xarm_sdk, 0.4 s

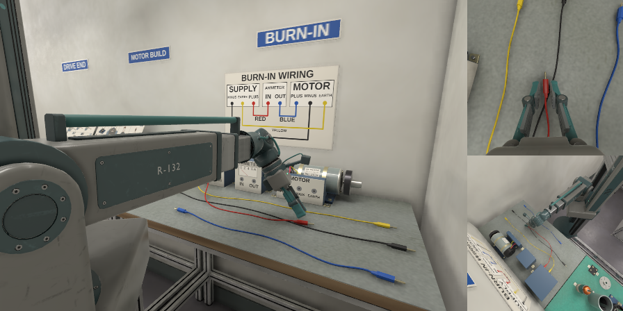R 543 371 44, 50 -27 -82, -48 -88 0, 18. Base. Camera 238 -257 337, 17 97 -19, 99 -17 0
arm.set_servo_cartesian([542.6, 371.1, 43.9, 179.9, -34.4, -28.3])
arm.set_gripper_position(160)
base.move(0.0, 0.0, 0.0)

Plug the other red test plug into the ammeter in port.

arm.set_servo_cartesian([547.6, 376.4, 24.3, 180.0, -34.3, -28.1])
base.move(-0.1, 0.0, 0.0)
